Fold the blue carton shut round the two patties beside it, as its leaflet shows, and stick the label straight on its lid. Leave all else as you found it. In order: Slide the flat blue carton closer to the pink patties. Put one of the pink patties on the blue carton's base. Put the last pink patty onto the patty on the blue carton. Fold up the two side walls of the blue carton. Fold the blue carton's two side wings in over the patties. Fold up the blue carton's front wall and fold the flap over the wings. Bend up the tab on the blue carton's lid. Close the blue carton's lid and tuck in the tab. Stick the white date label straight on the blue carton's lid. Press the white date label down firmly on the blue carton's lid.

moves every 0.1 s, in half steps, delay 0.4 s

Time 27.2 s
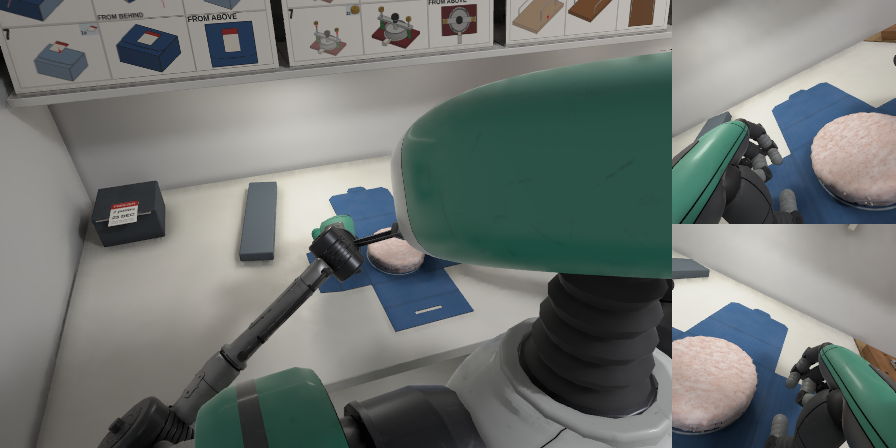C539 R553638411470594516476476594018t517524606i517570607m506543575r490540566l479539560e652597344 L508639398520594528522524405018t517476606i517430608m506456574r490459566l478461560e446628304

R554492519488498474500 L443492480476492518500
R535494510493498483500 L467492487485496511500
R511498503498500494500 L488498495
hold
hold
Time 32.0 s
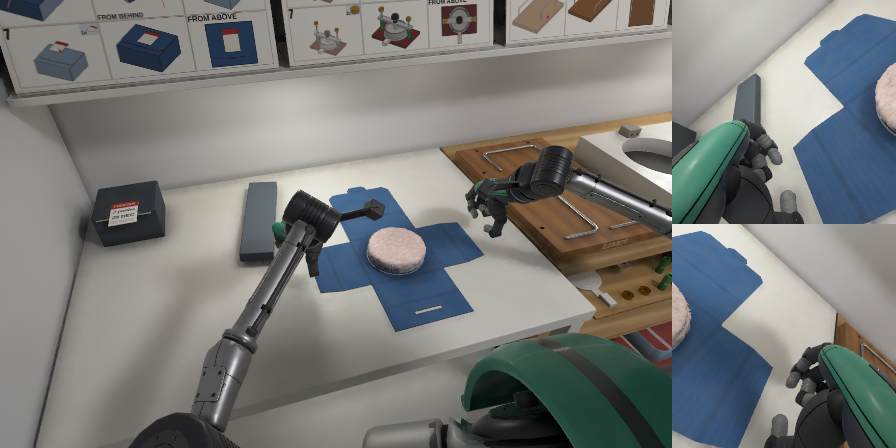C539 R575636417500600502472498596018t517524606i517570607m506543575r490540566l479539560e660610363 L489636391499600502528503404018t517476606i517430608m506456574r490459566l478461560e467602286

R464500499e471490507 L467498494 B497487495
R465498501500498500500 L469498495500498500500 B497488495
R466500500 L469500493 B496489495
R470498499502498499500 L471500494500498500500 B497490495
R472498498 L473498494 B497490496
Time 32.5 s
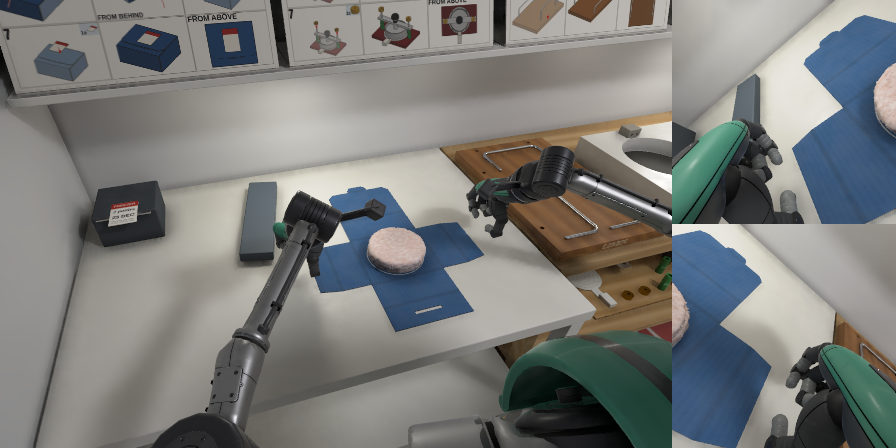C539 R575636418499600503471497596018t517524606i517570607m506543575r490540566l479539560e661609363 L490636391500600503528503404018t517476606i517430608m506456574r490459566l478461560e474597284

R475500501500498500500 L475500495501498502500 B497491496
R477500501 L478500496 B498492496
R477498499 L478498496500498500500 B498492497
R479500500 L480498498 B498493498
R485500498501498502500 L486498496 B498494497
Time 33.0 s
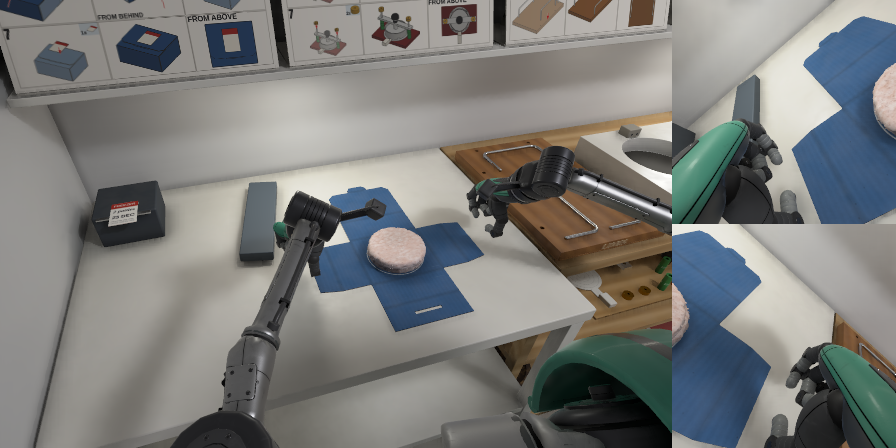C539 R575636417500600503472497596018t517524606i517570607m506543575r490540566l479539560e661608362 L490636391500600502528502404018t517476606i517430608m506456574r490459566l478461560e479593283

R487498500 L486498496 B499495497
R490500501 L489500497500498500500 B499496498
R490500501 L491500499 B499497499
R492500500 L493500498 B499498499
R496498499 B500498500
